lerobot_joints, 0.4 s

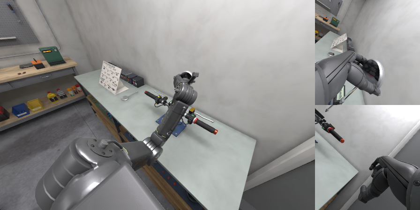R joints 5 75 -62 135 -57 -50 110, 391 -212 159, 62 16 -77, 75 19 64, 31, tips 12 9 91, 13 69 91, 5 36 62, -8 34 55, -18 32 50. L joints 32 7 -4 115 -37 -77 106, 615 313 432, 98 2 -22, 1 -100 -4, 78, tips 12 6 104, 18 -85 106, 3 -83 105, -10 -79 102, -24 -89 84. Torso joints 871. Base. Head 43 40. Camera 115 57 692, 56 53 -64, 69 -73 0
{"right_j1.pos": 4.9, "right_j2.pos": 75.4, "right_j3.pos": -62.0, "right_j4.pos": 135.1, "right_j5.pos": -57.0, "right_j6.pos": -49.9, "right_j7.pos": 109.6, "right_grip.pos": 39, "right_thumb_x.pos": 12.4, "right_thumb_y.pos": 8.8, "right_thumb_z.pos": 91.3, "right_index_x.pos": 12.7, "right_index_y.pos": 69.4, "right_index_z.pos": 91.3, "right_middle_x.pos": 5.1, "right_middle_y.pos": 36.4, "right_middle_z.pos": 61.9, "right_ring_x.pos": -8.4, "right_ring_y.pos": 33.9, "right_ring_z.pos": 55.4, "right_little_x.pos": -18.1, "right_little_y.pos": 32.4, "right_little_z.pos": 49.9, "left_j1.pos": 32.1, "left_j2.pos": 6.6, "left_j3.pos": -3.6, "left_j4.pos": 115.4, "left_j5.pos": -36.9, "left_j6.pos": -76.9, "left_j7.pos": 106.1, "left_grip.pos": 97, "left_thumb_x.pos": 11.9, "left_thumb_y.pos": 6.4, "left_thumb_z.pos": 104.1, "left_index_x.pos": 17.5, "left_index_y.pos": -84.6, "left_index_z.pos": 105.7, "left_middle_x.pos": 3.0, "left_middle_y.pos": -83.4, "left_middle_z.pos": 105.2, "left_ring_x.pos": -10.3, "left_ring_y.pos": -79.4, "left_ring_z.pos": 102.0, "left_little_x.pos": -24.0, "left_little_y.pos": -89.1, "left_little_z.pos": 84.4, "t1.pos": 871.4, "forward.pos": 0.0, "left.pos": 0.0, "turn_left.pos": 0.0, "pan.pos": 43.4, "tilt.pos": 39.8}

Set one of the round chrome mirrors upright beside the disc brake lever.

{"right_j1.pos": 4.9, "right_j2.pos": 75.5, "right_j3.pos": -62.0, "right_j4.pos": 135.1, "right_j5.pos": -57.1, "right_j6.pos": -49.9, "right_j7.pos": 109.7, "right_grip.pos": 39, "right_thumb_x.pos": 12.5, "right_thumb_y.pos": 8.8, "right_thumb_z.pos": 91.3, "right_index_x.pos": 12.7, "right_index_y.pos": 69.6, "right_index_z.pos": 91.4, "right_middle_x.pos": 5.1, "right_middle_y.pos": 36.4, "right_middle_z.pos": 61.9, "right_ring_x.pos": -8.4, "right_ring_y.pos": 33.9, "right_ring_z.pos": 55.4, "right_little_x.pos": -17.7, "right_little_y.pos": 32.5, "right_little_z.pos": 49.4, "left_j1.pos": 27.3, "left_j2.pos": 4.0, "left_j3.pos": -5.3, "left_j4.pos": 115.0, "left_j5.pos": -38.3, "left_j6.pos": -73.4, "left_j7.pos": 111.7, "left_grip.pos": 78, "left_thumb_x.pos": 13.9, "left_thumb_y.pos": -27.9, "left_thumb_z.pos": 104.2, "left_index_x.pos": 17.5, "left_index_y.pos": -65.0, "left_index_z.pos": 108.6, "left_middle_x.pos": 3.3, "left_middle_y.pos": -69.7, "left_middle_z.pos": 105.1, "left_ring_x.pos": -10.3, "left_ring_y.pos": -79.3, "left_ring_z.pos": 102.0, "left_little_x.pos": -23.8, "left_little_y.pos": -88.5, "left_little_z.pos": 85.1, "t1.pos": 871.2, "forward.pos": -0.1, "left.pos": 0.0, "turn_left.pos": 0.0, "pan.pos": 43.4, "tilt.pos": 39.8}
